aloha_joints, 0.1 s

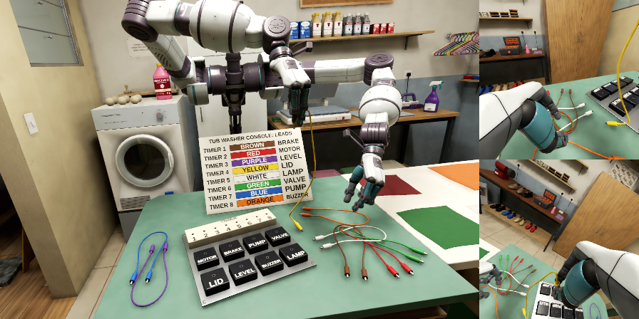R joints 141 17 -113 97 82 -66 85, 740 108 377, -1 4 -100, 100 -1 -1, 0, tips 21 42 152, 24 69 155, 9 56 79. L joints 115 64 -121 101 80 -17 53, 742 294 87, 1 -49 -87, -100 1 -1, 17, tips 21 -32 153, 22 -85 155, 8 -54 93. Torso joints 509. Base. Camera 1442 -127 536, -93 8 -35, 11 99 -7
[2.004, 1.119, -2.119, 1.757, 1.391, -0.303, 0.917, 0.15, 0.021, -0.032, 0.153, 0.022, -0.085, 0.155, 0.008, -0.054, 0.093, 2.452, 0.293, -1.964, 1.696, 1.431, -1.145, 1.482, 0.00, 0.021, 0.042, 0.152, 0.024, 0.069, 0.155, 0.009, 0.056, 0.079, 0.509, 0.000, 0.000, 0.000]

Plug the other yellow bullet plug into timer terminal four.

[2.004, 1.119, -2.119, 1.757, 1.392, -0.303, 0.917, 0.15, 0.021, -0.031, 0.154, 0.022, -0.085, 0.155, 0.008, -0.055, 0.093, 2.454, 0.286, -1.953, 1.673, 1.444, -1.154, 1.461, 0.00, 0.024, 0.061, 0.146, 0.028, 0.049, 0.147, 0.009, 0.056, 0.079, 0.509, 0.000, 0.000, 0.000]
